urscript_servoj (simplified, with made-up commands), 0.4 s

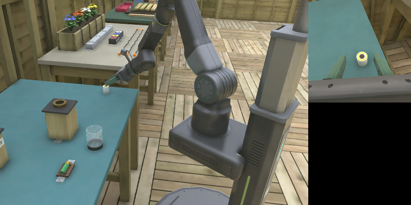R joints 12 44 101 114 32 39, 604 25 74, 75 34 -57, 42 -91 0, 59. Torso joints 416. Base. Camera -323 853 628, 54 -69 -48, -77 -63 4
servoj([0.2058, 0.7680, 1.7652, 1.9922, 0.5632, 0.6868])
rq_move(117)
set_torso([0.416])
set_base([0.000, 0.000, 0.0000])

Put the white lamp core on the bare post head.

servoj([0.2034, 0.7818, 1.7642, 2.0177, 0.5681, 0.6630])
set_base([0.000, 0.000, 0.0001])
